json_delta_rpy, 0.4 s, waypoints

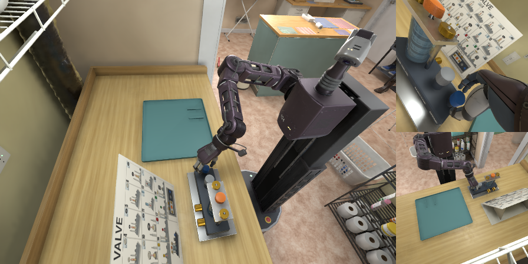R 507 136 81, 0 0 -100, 95 33 0, 41, tips 13 13 104, 20 66 105, 5 66 105, -8 34 54, -18 32 49. Base. Camera 655 484 723, -18 -63 -76, -98 17 9

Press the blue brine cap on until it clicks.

{"arm": {"position": {"x": 13.0, "y": 3.9, "z": 20.7}, "thumb": {"thumb_x": 0.1, "thumb_y": 0.1, "thumb_z": 0.0}, "index": {"index_x": 0.1, "index_y": 0.3, "index_z": 0.0}, "middle": {"middle_x": 0.8, "middle_y": 0.2, "middle_z": 0.0}, "ring": {"ring_x": 0.0, "ring_y": 0.0, "ring_z": 1.6}, "little": {"little_x": 0.4, "little_y": 0.0, "little_z": 0.1}}}
